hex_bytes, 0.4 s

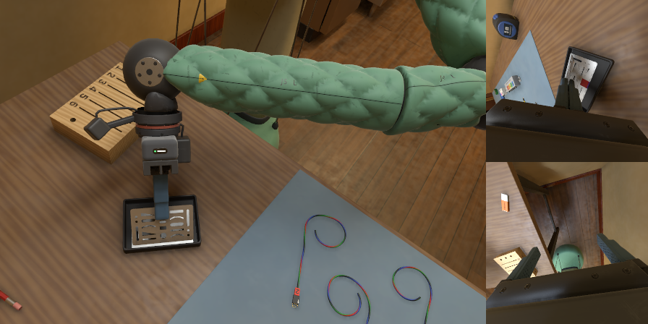R -517 342 555, 0 100 0, -80 0 60, 110. L -39 530 282, 11 77 -63, -14 64 75, 0. Camera 581, 13 80 59, 99 -16 0

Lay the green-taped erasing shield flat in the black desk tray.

8008008008008008000008098167FD800800800DE4
